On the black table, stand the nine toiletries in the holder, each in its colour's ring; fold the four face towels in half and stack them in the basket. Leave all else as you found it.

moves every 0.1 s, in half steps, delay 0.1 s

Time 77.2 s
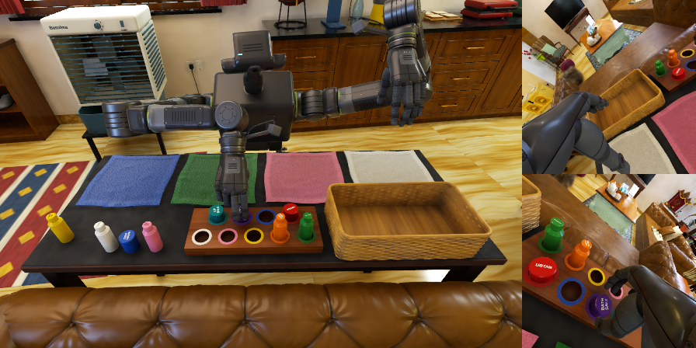C540 R488625369500600500500500400052t515513625i524580625m506580625r490540566l479539559e410585413 L580580406500600500499500600096t515512623i521394624m504394625r487393622l472396602e623588462

R486436499
R470434497
R445450490
R421470486t500501500m500499500
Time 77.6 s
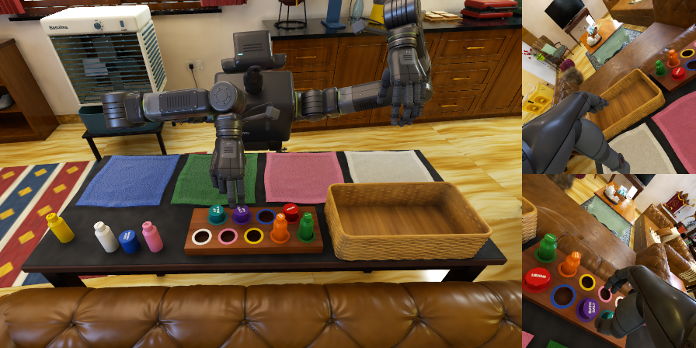C540 R486613369500600500501500400052t515513625i524580625m506580625r490540566l479539559e410580415 L580580406500600500499500600096t515512623i521394624m504394625r487393622l472396602e623588462

R401490480
R392496479i500499500
R390498479500500502500
R388496479
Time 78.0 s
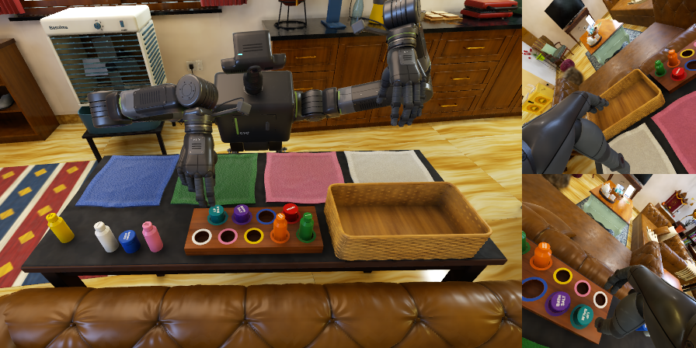C540 R468610365500600500501500400051t515514625i524580625m506580625r490540566l479539559e397583421 L580580406500600500499500600096t515512623i521394624m504394625r487393622l472396602e623588462

R388498479t500501500m500499500e438522540
R388498479e444520541
R390498479t500501500
R390498479
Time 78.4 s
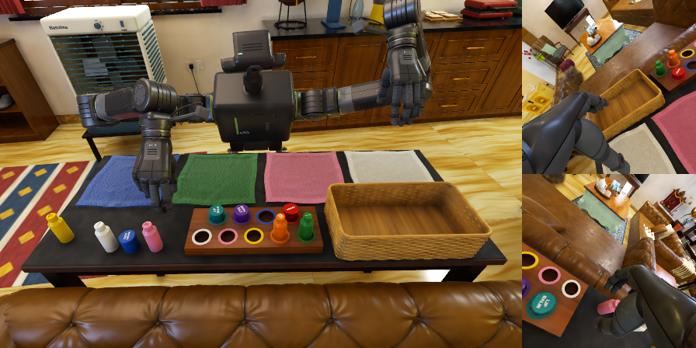C540 R446610361500600500501500400050t515514625i524579625m506579625r490540566l479539559e384588429 L580579406500600500499500600096t515512623i521394624m504394625r487393622l472396602e623588462

R390498479
R390498479500500500500
R394500479
R401502480
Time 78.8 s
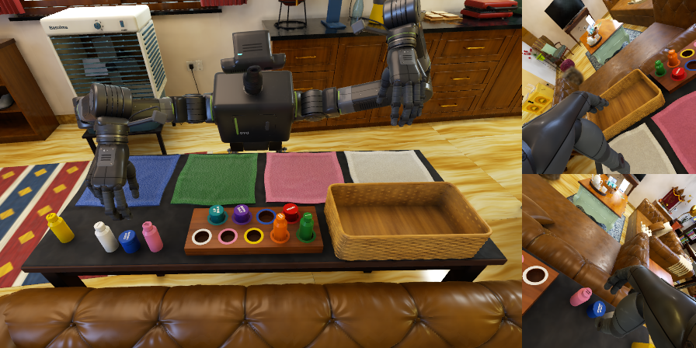C540 R424610356500600500501500400049t515515625i524579625m506579625r490540566l479539559e376593435 L580580406500600500499500600096t515512623i521394624m504394625r487393622l472396602e623588462

R423520486
R445542490
R468556495
R488558499e487520513
